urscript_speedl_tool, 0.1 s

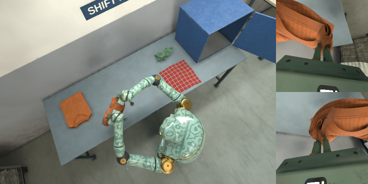R -297 1169 430, -55 81 19, -33 -1 -95, 8. L -358 1165 275, -54 82 20, -33 1 -95, 9. Base. Camera 1547, -10 92 39, 99 11 0

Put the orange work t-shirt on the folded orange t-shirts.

speedl(in_tool([0.000, 0.000, 0.000, 0.00, 0.00, 0.00]), a=5) # right
rq_move(243) # right
speedl(in_tool([0.000, 0.000, 0.000, 0.00, 0.00, 0.00]), a=5) # left
rq_move(242) # left
set_base([0.095, 0.176, -0.16])
